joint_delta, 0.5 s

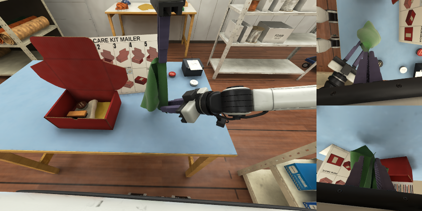R joints 99 46 -114 128 -136 33 54, 454 -14 115, 44 61 -66, -81 59 0, 29. L joints 124 5 -103 64 125 -97 160, 485 9 312, 0 0 -100, 98 22 0, 3. Torso joints 328. Base. Head 3 50. Camera 147 4 492, 64 3 -77, 5 -100 0

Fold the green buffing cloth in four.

R496499502499496500501485 L500500500500500500501497 B500500500 E501500
